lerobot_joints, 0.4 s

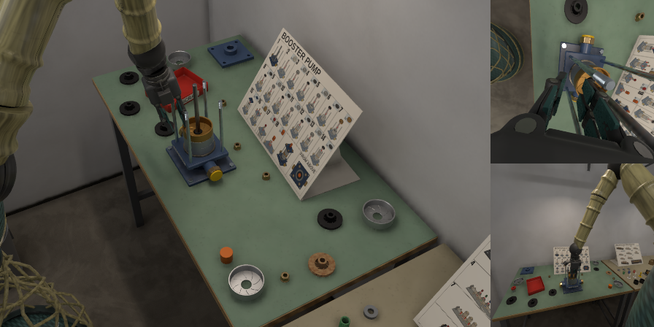R joints 144 9 7 129 108 20 18, 604 -238 178, 16 -12 -98, 76 -62 20, 30. Torso joints 705. Base. Camera -225 -954 1112, 60 36 -71, 52 -86 0
{"j1.pos": 143.9, "j2.pos": 9.3, "j3.pos": 7.2, "j4.pos": 128.7, "j5.pos": 107.8, "j6.pos": 19.9, "j7.pos": 18.2, "grip.pos": 27, "t1.pos": 705.2, "forward.pos": 0.0, "left.pos": 0.0, "turn_left.pos": 0.0}

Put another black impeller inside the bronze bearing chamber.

{"j1.pos": 149.1, "j2.pos": 7.5, "j3.pos": 9.7, "j4.pos": 133.8, "j5.pos": 110.8, "j6.pos": 20.5, "j7.pos": 19.5, "grip.pos": 27, "t1.pos": 704.4, "forward.pos": 0.0, "left.pos": 0.0, "turn_left.pos": 0.0}
